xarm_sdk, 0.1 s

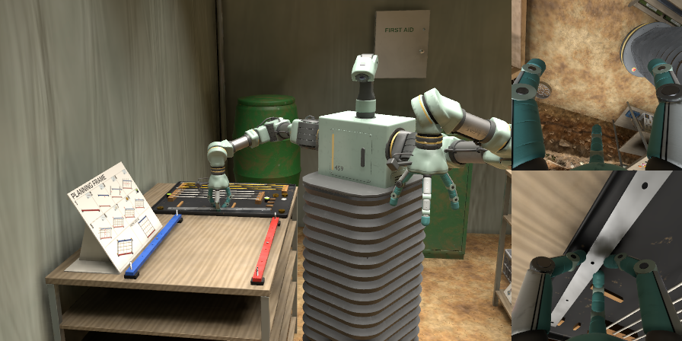R 133 -641 23, 0 0 -100, -74 -67 -1, 25, tips 0 -25 147, 13 12 143, -14 12 144. L 383 415 328, 0 0 -100, 0 -100 0, 142, tips 0 82 147, 71 -41 147, -71 -41 147. Base. Camera 1496 990 743, -67 -69 -26, -71 70 -2
right.set_servo_cartesian([132.7, -641.5, 23.1, -179.7, 0.1, -47.9])
right.set_gripper_position(147)
right.move_thumb(0.0, -25.1, 146.6)
right.move_index(13.1, 11.6, 143.5)
right.move_middle(-14.2, 11.7, 143.7)
left.set_servo_cartesian([382.8, 415.5, 327.9, 180.0, 0.1, 0.0])
left.set_gripper_position(850)
left.move_thumb(0.0, 82.0, 146.6)
left.move_index(71.1, -41.1, 146.5)
left.move_middle(-71.1, -41.0, 146.5)
base.move(0.0, 0.0, 0.0)

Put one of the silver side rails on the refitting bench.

right.set_servo_cartesian([132.7, -642.7, 51.6, -179.7, 0.0, -47.9])
right.set_gripper_position(57)
right.move_thumb(0.0, -10.7, 140.7)
right.move_index(5.1, 3.6, 138.5)
right.move_middle(-6.2, 3.7, 138.7)
left.set_servo_cartesian([382.8, 415.5, 327.9, 180.0, 0.0, 0.1])
